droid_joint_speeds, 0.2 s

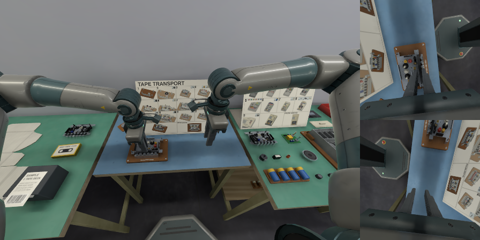R joints 104 39 -97 132 -81 84 3, 440 -149 135, 0 0 -100, 100 -1 0, 31. L joints 100 36 -104 129 -89 79 1, 456 134 74, 0 0 -100, -100 1 0, 14. Torso joints 629. Base. Camera 138 -6 558, 71 -5 -70, -7 -100 0

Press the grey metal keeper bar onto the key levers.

[-0.01, 0.00, 0.00, 0.00, -0.01, 0.00, 0.01, 0.76, 0.30, 0.41, 0.12, 0.05, 0.37, 0.18, -0.40, 0.58, 0.004, 0.000, 0.000, 0.00]
